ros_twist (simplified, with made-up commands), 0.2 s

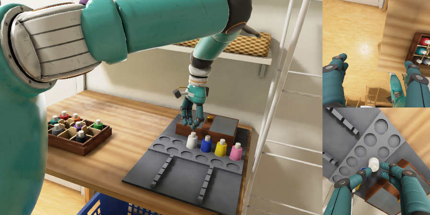R 520 -396 105, 2 3 -100, 76 65 4, 19, tips 0 -19 145, 12 17 146, -12 17 146. L 441 327 209, 0 0 -100, 0 -100 0, 126, tips 0 75 145, 12 -74 147, -12 -74 147. Base. Camera -318 -494 498, 90 22 -38, 27 -96 8

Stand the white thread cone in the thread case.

right_twist: {linear: {x: 0.004, y: -0.058, z: -0.052}, angular: {x: 0.00, y: 0.00, z: 0.00}}
right_gripper: {position: 0.019}
right_thumb: {thumb_x: 0.000, thumb_y: 0.000, thumb_z: 0.000}
right_index: {index_x: 0.000, index_y: 0.000, index_z: 0.000}
right_middle: {middle_x: 0.000, middle_y: 0.000, middle_z: 0.000}
left_twist: {linear: {x: 0.000, y: 0.000, z: 0.000}, angular: {x: 0.00, y: 0.00, z: 0.00}}
left_gripper: {position: 0.126}
left_thumb: {thumb_x: 0.000, thumb_y: 0.000, thumb_z: 0.000}
left_index: {index_x: 0.000, index_y: 0.000, index_z: 0.000}
left_middle: {middle_x: 0.000, middle_y: 0.000, middle_z: 0.000}
cmd_vel: {linear: {x: 0.000, y: 0.000}, angular: {z: 0.00}}
